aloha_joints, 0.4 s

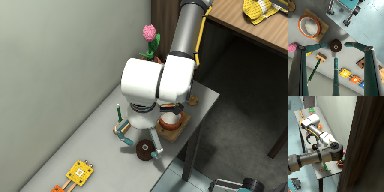R joints 102 17 -99 121 91 -81 13, 451 84 77, 0 0 -100, 0 100 0, 68, tips 0 -41 199, 35 20 199, -35 20 199. Torso joints 283. Camera 245 423 911, 28 -47 -84, -88 -48 -3
[1.774, 0.300, -1.730, 2.106, 1.590, -1.408, 0.226, 0.39, 0.000, -0.041, 0.199, 0.035, 0.020, 0.199, -0.035, 0.020, 0.199, 0.283]

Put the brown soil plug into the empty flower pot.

[1.724, 0.296, -1.774, 2.099, 1.514, -1.375, 0.233, 0.39, 0.000, -0.041, 0.199, 0.035, 0.020, 0.199, -0.035, 0.020, 0.199, 0.283]
